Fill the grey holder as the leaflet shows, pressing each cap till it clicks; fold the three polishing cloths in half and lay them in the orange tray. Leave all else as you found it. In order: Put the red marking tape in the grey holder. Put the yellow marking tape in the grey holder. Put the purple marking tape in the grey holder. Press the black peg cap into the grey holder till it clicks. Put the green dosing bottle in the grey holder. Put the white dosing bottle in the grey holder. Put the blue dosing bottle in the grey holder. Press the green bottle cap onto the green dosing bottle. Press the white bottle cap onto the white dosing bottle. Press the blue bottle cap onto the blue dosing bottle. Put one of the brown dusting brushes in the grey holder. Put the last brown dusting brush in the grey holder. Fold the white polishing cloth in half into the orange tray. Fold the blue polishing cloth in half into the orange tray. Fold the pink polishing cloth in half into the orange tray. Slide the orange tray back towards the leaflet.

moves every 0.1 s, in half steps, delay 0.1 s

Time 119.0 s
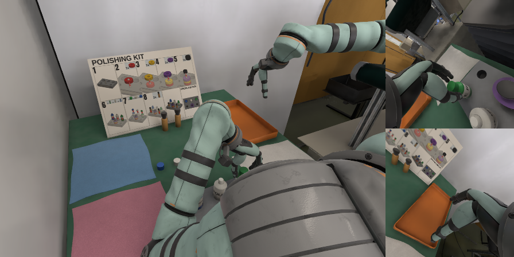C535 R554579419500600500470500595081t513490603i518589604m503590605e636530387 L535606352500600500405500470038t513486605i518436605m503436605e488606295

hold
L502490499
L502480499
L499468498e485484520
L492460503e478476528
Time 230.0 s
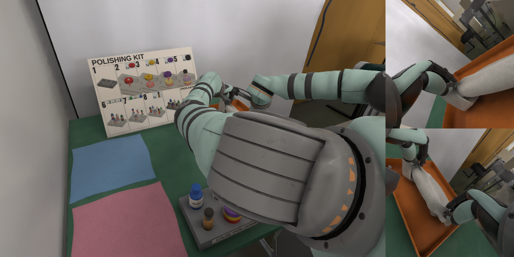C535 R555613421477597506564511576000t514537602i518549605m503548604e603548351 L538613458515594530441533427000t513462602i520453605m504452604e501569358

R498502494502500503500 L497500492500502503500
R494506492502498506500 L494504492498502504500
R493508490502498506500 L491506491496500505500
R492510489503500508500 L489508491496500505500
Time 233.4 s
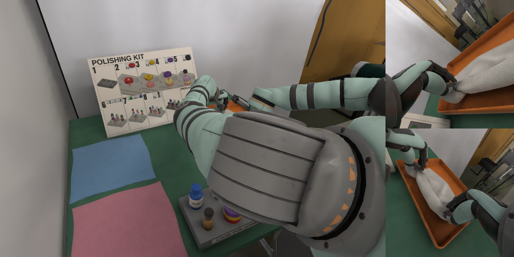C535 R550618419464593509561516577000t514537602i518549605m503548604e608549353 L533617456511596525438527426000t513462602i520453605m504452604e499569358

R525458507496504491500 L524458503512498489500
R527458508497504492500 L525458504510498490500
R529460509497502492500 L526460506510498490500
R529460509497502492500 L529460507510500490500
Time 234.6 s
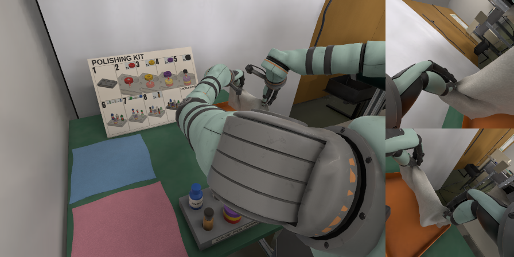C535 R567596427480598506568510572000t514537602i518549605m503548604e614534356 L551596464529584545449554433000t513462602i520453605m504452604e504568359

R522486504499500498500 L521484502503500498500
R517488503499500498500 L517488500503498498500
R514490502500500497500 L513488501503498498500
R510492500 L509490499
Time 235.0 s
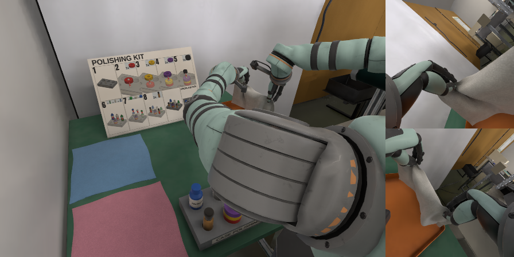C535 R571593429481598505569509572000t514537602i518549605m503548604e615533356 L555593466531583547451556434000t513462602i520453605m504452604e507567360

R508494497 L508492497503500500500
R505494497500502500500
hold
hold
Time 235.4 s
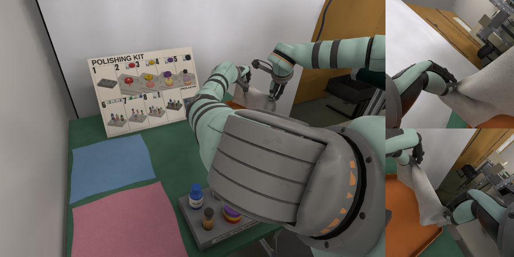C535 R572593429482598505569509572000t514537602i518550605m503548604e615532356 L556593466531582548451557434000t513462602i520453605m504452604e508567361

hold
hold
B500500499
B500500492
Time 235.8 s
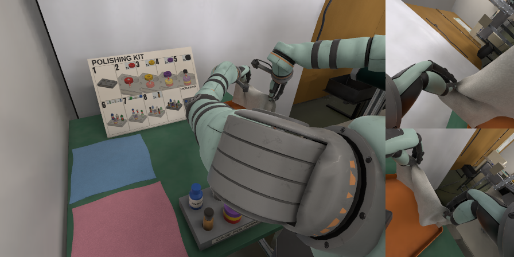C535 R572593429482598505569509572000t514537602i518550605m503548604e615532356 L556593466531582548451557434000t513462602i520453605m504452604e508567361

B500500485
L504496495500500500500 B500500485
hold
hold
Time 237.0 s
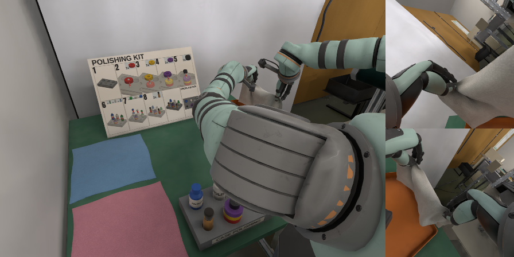C535 R578593429483598506572509569000t514537602i518550605m503548604e618532355 L563593467533582547449557436000t513462602i520453605m504452604e512567363

hold
hold
hold
hold
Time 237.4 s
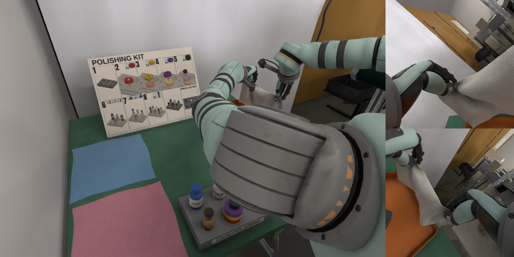C535 R578593429483598506572509569000t514537602i518550605m503548604e618532355 L563593467533582547449557436000t513462602i520453605m504452604e512567363

hold
hold
hold
hold
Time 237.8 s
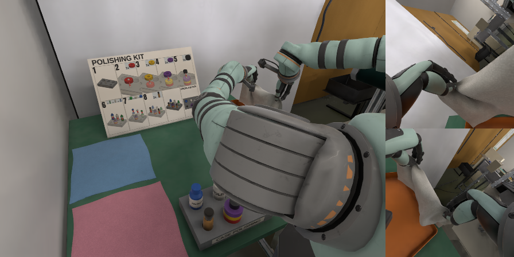C535 R578593429483598506572509569000t514537602i518550605m503548604e618532355 L563593467533582547449557436000t513462602i520453605m504452604e512567363

hold
hold
hold
hold
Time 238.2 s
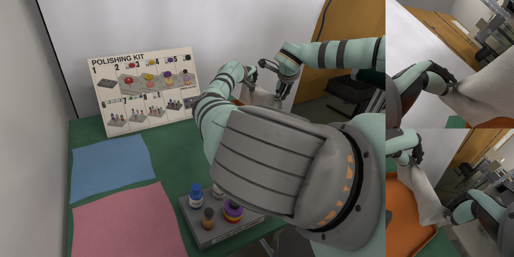C535 R578593429483598506572509569000t514537602i518550605m503548604e618532355 L563593467533582547449557436000t513462602i520453605m504452604e512567363

hold
hold
hold
hold
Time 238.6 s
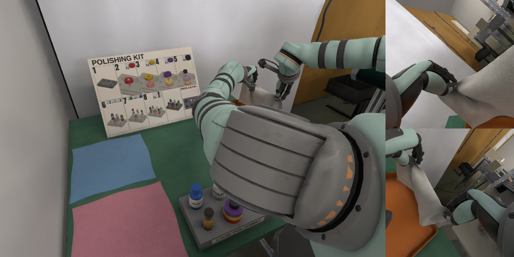C535 R578593429483598506572509569000t514537602i518550605m503548604e618532355 L563593467533582547449557436000t513462602i520453605m504452604e512567363

hold
hold
hold
hold
R502498496 L501496494
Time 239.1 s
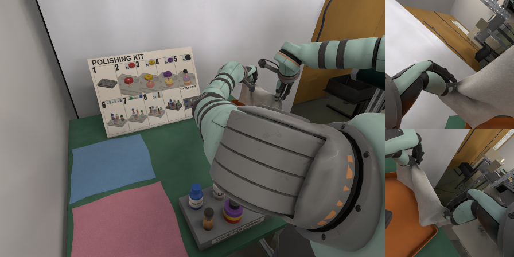C535 R578593429483598506572509569000t514537602i518550605m503548604e618532355 L563593467533582547449557436000t513462602i520453605m504452604e512567363

R500500497 L499498496
R496504498500498500500 L495502496500498500500
R492508499500496500500 L492506499500496500500
R489512498500494500500 L490510500500496500500
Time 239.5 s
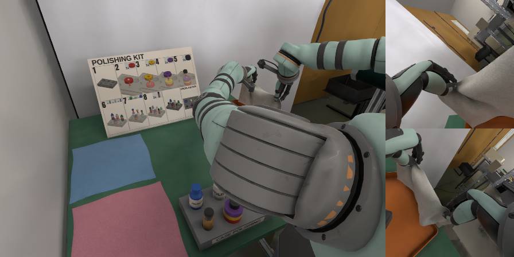C535 R577594430482598505571509570000t514537602i518550605m503548604e616534354 L562594467532582547449557436000t513462602i520453605m504452604e512567363

R489516498 L489514498500496500500
R490522497503498500500 L490520497500496500500
R492524496503498500500 L492524496
R495528493 L494526492
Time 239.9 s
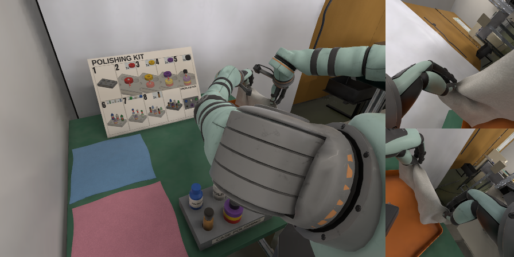C535 R574599430482598506569508572000t514537602i518550605m503548604e613539353 L559599468532582548451557434000t513462602i520453605m504452604e514569362

R497528492 L495528489
R493524490 L488524489500500503500
R489520488501498502500 L484518487498500504500
R484516487501498504500 L479512483496500505500
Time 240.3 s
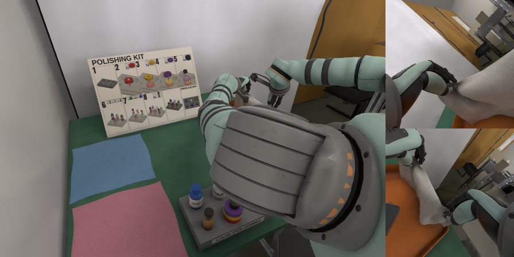C535 R572606429482598505569509572000t514537602i518550605m503548604e610544352 L557606467531582547451557434000t513462602i520453605m504452604e514572361

R482510485502498506500 L475508481495500506500
R481508484503498505500 L473506482495500506500
R481510484503498505500 L474506484493502507500
R480512485502498506500 L477508484491502509500
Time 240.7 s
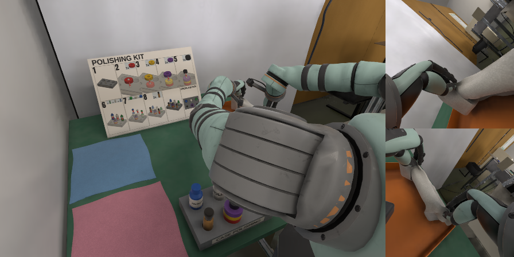C535 R567609427478597507567510574000t514537602i518550605m503548604e609545351 L550609464527586543447551432000t513462602i520453605m504452604e508573360

R480512485502498506500 L477510484491500509500
R480514485503498508500 L477512484491500509500
R480516485503498508500 L477512484491502509500
R480516485503496508500 L480514485491502509500
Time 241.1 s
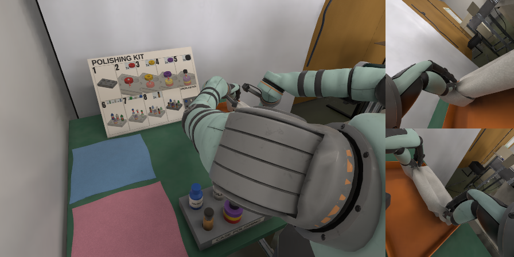C535 R561613424473596508565512575000t514537602i518550605m503548604e608548351 L544613462521590537444542429000t513462602i520453605m504452604e504572359

R480516485503496508500 L480514485490502510500
R481518484503498508500 L480514485490502510500
R482518485503498508500 L481516487488502511500
R484518487502496510500 L484516487489502512500
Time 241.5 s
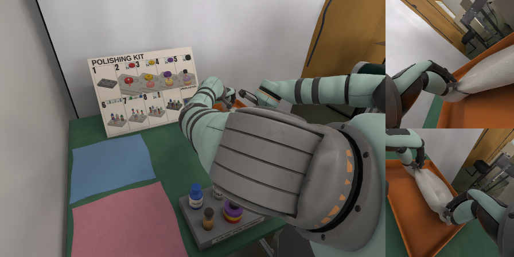C535 R557618422468594509563514576000t514537602i518549605m503548604e607551350 L539618459516594530441534427000t513462602i520453605m504452604e504571360

R486518488502496510500 L486514488489502512500
R489516488503498508500 L488514489490500510500
R489512488503498505500 L489510491491500509500
R491508491503498505500 L491506491493502507500
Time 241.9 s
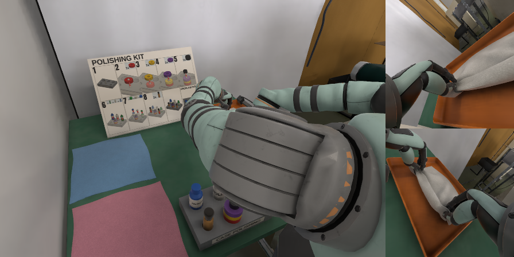C535 R552622420462592510560516578000t514537602i518549605m503548604e608554349 L535622458508597522437522425000t513462602i520453605m504452604e506569361

R494506492501498504500 L493504490495502506500
R497504492501498504500 L497502492
L498500494500500503500
L500496493500500503500
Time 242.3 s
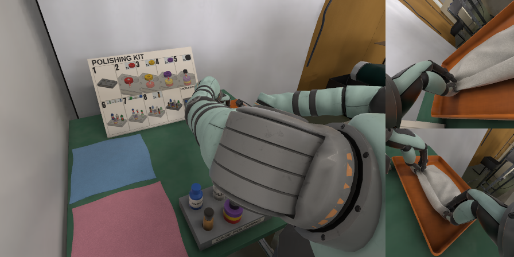C535 R551624420459591510559517579000t514537602i518549605m503548604e608555349 L534624457505598519436518425000t513462602i520453605m504452604e508568362

R502496496
hold
hold
R503496493
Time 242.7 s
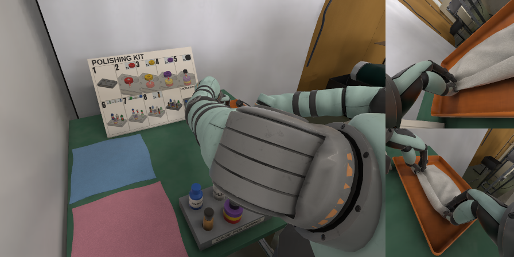C535 R551624420459591510559517579000t514537602i518549605m503548604e608555349 L534624457504598519436517425000t513462602i520453605m504452604e507568362

L501496494
R501498492 L498496494
R499498488 L495496493
R500498486 L493496493
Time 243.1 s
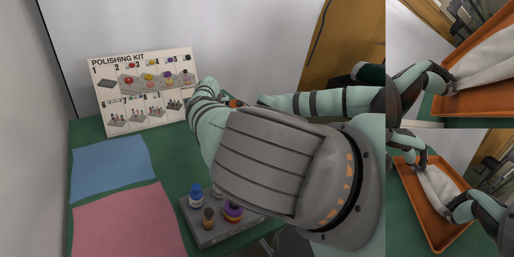C535 R550624418459591511559517579000t514537602i518550605m503548604e608555349 L533624457505598519436517425000t513462602i520453605m504452604e507568362

R501498487 L494498495
R500498490
L500494493
Ri499485494 L498494494
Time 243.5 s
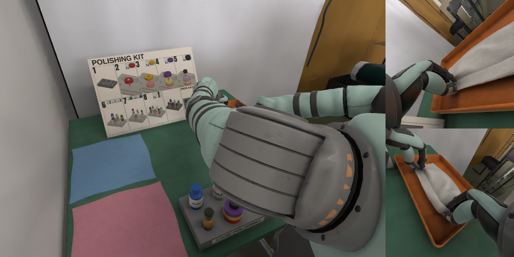C535 R550625417459591511559517579000t514537602i518550605m503548604e609554350 L532625457505598519436517425000t513462602i520453605m504452604e507568362

R501498494
hold
hold
Rt501511495i499486494 L503494493
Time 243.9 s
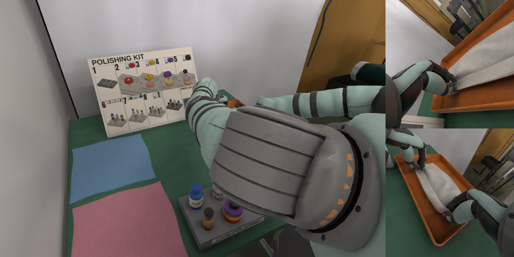C535 R550625417459591511559517579000t514537602i517550606m503548604e609554350 L532625457504598519436517425000t513462602i520453605m504452604e508568362

R499496496t500505498i500491496m500500499 L501494492t501494497i497507497m500500499
R497496495t499492502i500502499m500507501 L497494492t500508501i498496499m499494500
Rt499483503i501509500m500511501 L497494492t500518502i498488500m499489501
R498496494t499481502i500510500m500510501 L496494491t501519502i499487500m500489501
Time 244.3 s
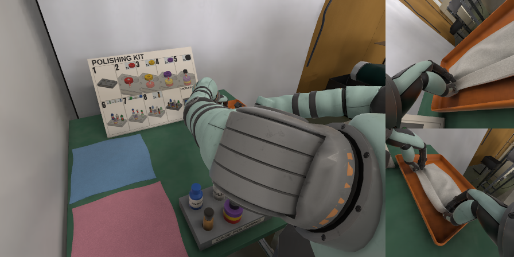C535 R549625417459591510559517579015t513527604i518555605m503556605e608554349 L531625456505598519436517425014t513472604i518447605m503444605e506569361

R498494494t499487502 L496494491m500494501
R495492493t500494500i500503500 L496492491t500506500i500496500
R495492493t500499500 L496490491t500501500
R495490493 L497488492
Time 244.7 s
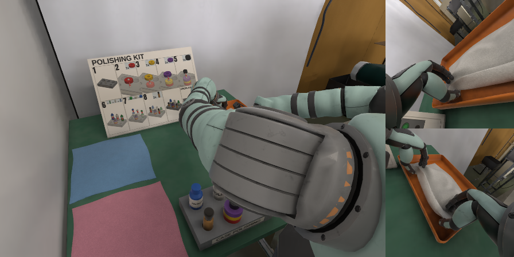C535 R548624416459591510559517579028t513519604i518560605m503560605e607554349 L530624456504598519436517425028t513481604i518440605m503440605e503570360

R498488494 L495488493
L498490494
R502494496
hold
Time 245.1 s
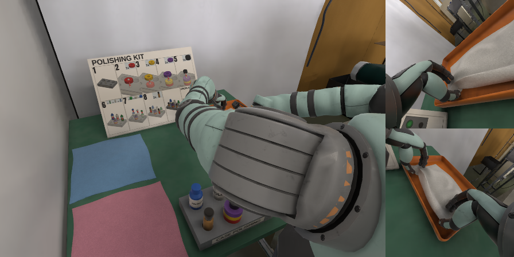C535 R547623416459591510559517579028t513519604i518560605m503560605e607553349 L529623455504598519436517425028t513481604i518440605m503440605e502570360

hold
R502492496 L500492493
R502488496 L500486493
R499482496 L500480493502500499500
R498476494499500498500 L497476492
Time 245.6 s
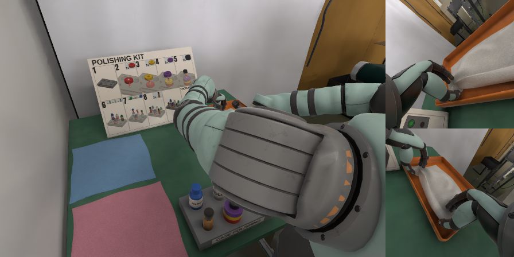C535 R547621416459591511559517579028t513519604i518560605m503560605e607552349 L529621455505598519436518425028t513481604i518440605m503440605e500570359

R497470492 L498468490503500498500e476492497
R498464494500502497500 L499462488502500496500
R501460494499502496500 L500458490504500495500
R503456493499502496500 L501456492505498494500
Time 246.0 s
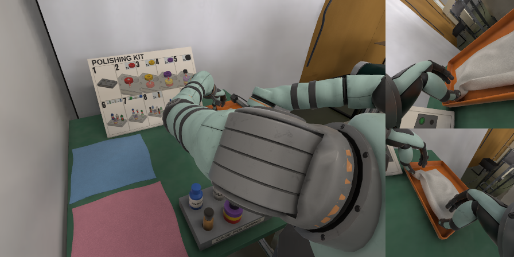C535 R546613415462592510560516578028t513519604i518560605m503560605e607547350 L528613454508597522437522425028t513481604i518440605m503440605e493568357

R503456493498502497500 L501458492505498494500
R502458496498500497500 L501460492505500494500
R502464496499500496500 L503464493505500494500
R504470495 L503468493505500497500
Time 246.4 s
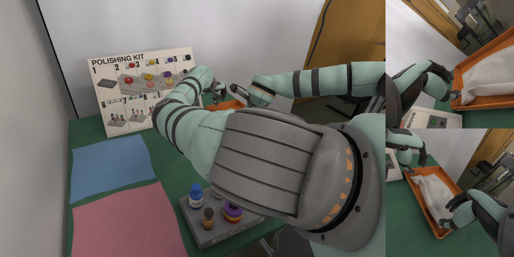C535 R546606414465593510561515578028t513519604i518560605m503560605e607541351 L528606453512596526439528426028t513481604i518440605m503440605e488567355

R504474495499502498500 L503472493505500497500
R504478495 L502478496
R502484496499500498500 L502486496
R502490496 L504490495502500499500
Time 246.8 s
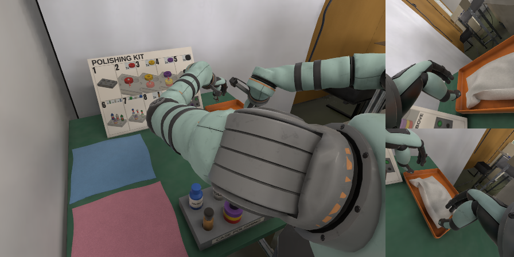C535 R546602414466594509562515577028t513519604i518560605m503560605e607538351 L528602453513595528439530426028t513481604i518440605m503440605e486566355

R502494496 L502492496
hold
hold
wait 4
L503498498
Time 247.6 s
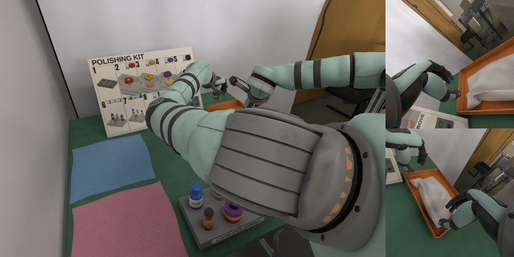C535 R546602414466594509562515577028t513519604i518560605m503560605e606538351 L528602453513595528439530426028t513481604i518440605m503440605e485566355

hold
hold
hold
R507496495502500499500
R513496494502498496500
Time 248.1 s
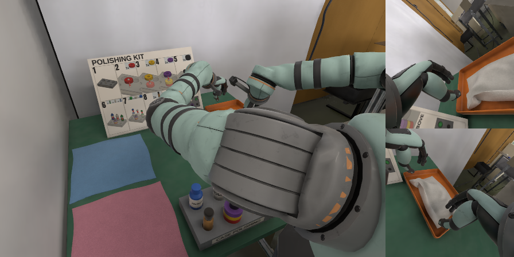C535 R546602414466594509562515577028t513519604i518560605m503560605e607537351 L528602453513595528439530426028t513481604i518440605m503440605e486566355

R519496489501496492500e516504506
R527496486502494489500
R537498484504492485500
R545498481506490481500
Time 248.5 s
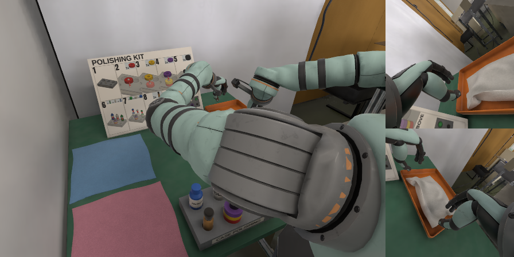C535 R551602412472596510560509580028t513519604i518560605m503560605e612535353 L528602453513595528439530427028t513481604i518440605m503440605e486566355

R554496476507488478500
R560498475504486475500
R564504477505484472500
R565512481508484473500
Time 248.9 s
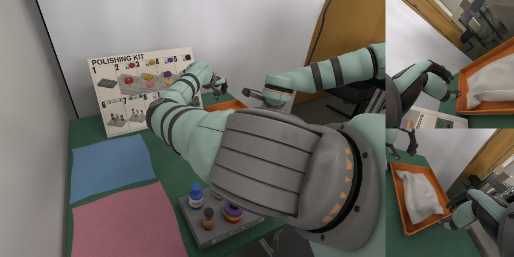C535 R565603407491599513550493586028t513519604i518560605m503560605e619527354 L528602453513595528439530427028t513481604i518440605m503440605e486566355

R565518488510486473500
R563524495510488473500
R558526499510488476500
R552526500511490480500
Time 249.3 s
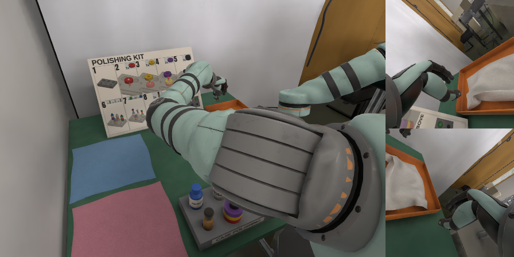C535 R579609407508597522538477590028t513519604i518560605m503560605e622525355 L528602453513595528439530427028t513481604i518440605m503440605e486566355

R547524501510492483500
R542522500508492484500e507514503
R534518500507492485500e504514502
R529516499505494487500e501514502
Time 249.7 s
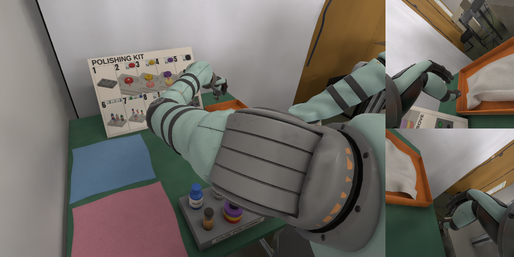C535 R588613408517594528530468590028t513519604i518560605m503560605e624527355 L528602453513595528439530426028t513481604i518440605m503440605e486566355

R523512498505496489500
R519508499504496492500
R514504500 L500494497
R510500498502498499500
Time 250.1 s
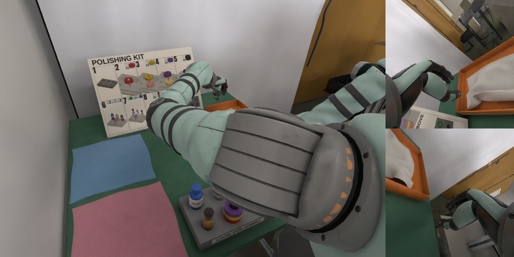C535 R593616408522592532524463590028t513519604i518560605m503560605e624529356 L528602453513595528439530427028t513481604i518440605m503440605e486566355

R506498498
hold
hold
hold
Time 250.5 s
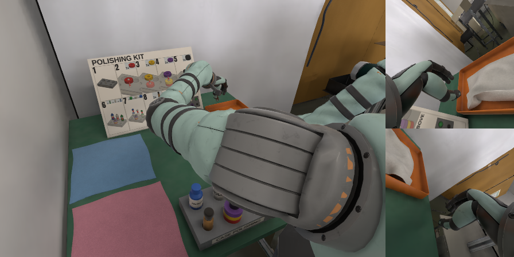C535 R593617408523592533523462590028t513519604i518560605m503560605e624529356 L528602453513595528439530426028t513481604i518440605m503440605e486566355

hold
hold
R502498499
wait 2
L502496496
hold
R499496498t500505500i500496500m500495500
R494494499498502501500
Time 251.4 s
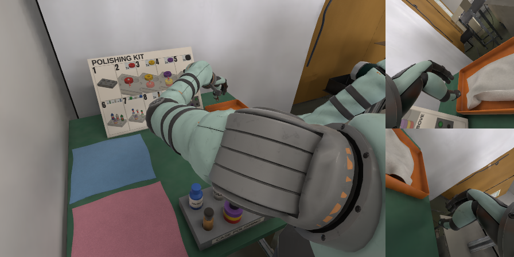C535 R593617408523592533523463590027t513520604i518559605m503559605e624529356 L528602453513595528439530427028t513481604i518440605m503440605e485566355

R488494501496504505500i500496500m500495500
R480492502494504509500t500504500i500496500m500495500
R470490502492506513500i500496500m500495500
R462486505489510515500t500503500i500496500m500495500
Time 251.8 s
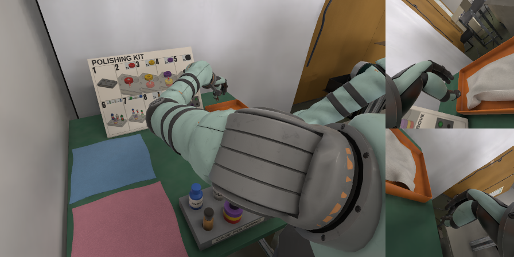C535 R587616409517595526530470590014t513526604i518553605m503551605e623529356 L528602453513595528439530426028t513481604i518440605m503440605e485566355

R453486506487512519500t500504500i500496500m500495500
R446486506484512523500t500504500i500496500m500495500
R445486509483512524500t500504500i500495500m500495500
R446490514483512524500t500504500i500495500m500495500
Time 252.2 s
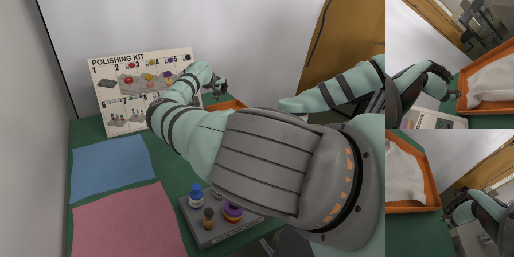C535 R574613411502599512543488589004t513530604i518548605m503545605e621532355 L528602453513595528439530426028t513481604i518440605m503440605e485566355

R450496516484512526500t499504500i500495500m500496500
R452502519486512525500t499504500i500495500
R461506518489512522500t500505500i500496500
R470510513491510521500t500502500i500498500
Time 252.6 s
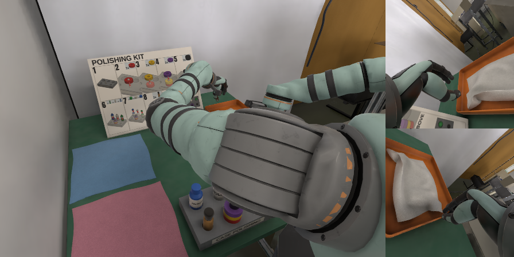C535 R563615415486599502552506585000t513534605i518544606m503542605e615540354 L528602453513595528439530426028t513481604i518440605m503440605e485566355

R478514511493506517500t501506498i500495498m501497499
R485520506497504510500t501513495i499490496m501495498
R491524501t502514495i499490496e481544487
R497522500501500502500t501505499i499496499m500499500e488540489
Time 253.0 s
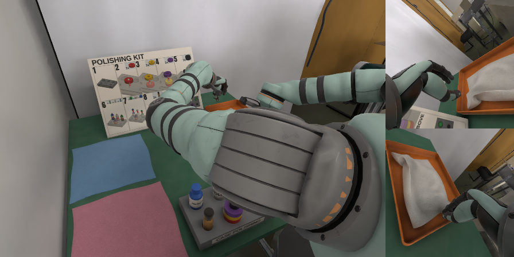C535 R560619417480598499554512583000t512536604i518542605m504540605e611549352 L528602453513595528439530426028t513481604i518440605m503440605e485566355

R502520499t501502499i499497499e491530491
R502514496e491522491
R502510496t500502499i500498499m500500499e493516493
R503504498e491510494
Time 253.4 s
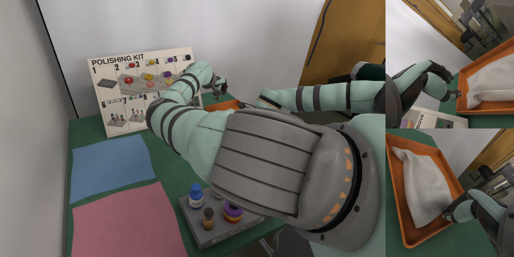C535 R560624417479598499553512584000t512534604i517541605m504541605e610553350 L528602453513595528439530426028t513481604i518440605m503440605e485566355

R502502496t501504498i500498499
R502498496t501508497i500496498m500496499
Rt502516494i499492496m500493498
Rt503522491i499488494m500492497
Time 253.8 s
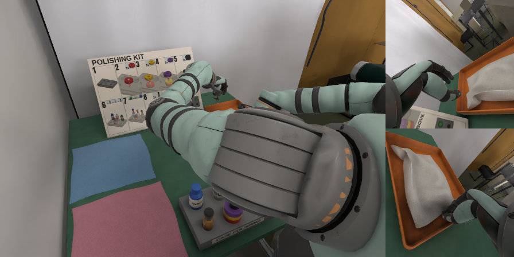C535 R559624417479598499554512584000t511535604i517539604m503539605e610553350 L528602453513595528439530426028t513481604i518440605m503440605e485566355

hold
hold
hold
R504494495i500487494
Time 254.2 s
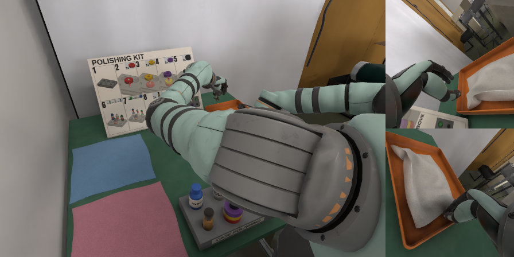C535 R559624417479598499554512584000t510537603i516541605m502539605e610553350 L528602453513595528439530426028t513481604i518440605m503440605e485566355

hold
hold
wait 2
Rt502502500i499499500m501501500
Rt501497501i500503501m501503500
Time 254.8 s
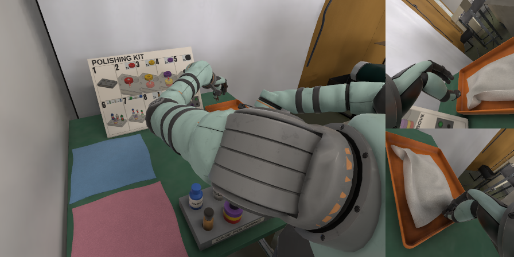C535 R560624417479598499554512584000t511538603i519541605m502539605e610553350 L528602453513595528439530426028t513481604i518440605m503440605e485566355

Rt501497501
Rt502507497i499494497m501495498
Rt503516494i498488495m501492497
Rt504521491i497486493m501490496
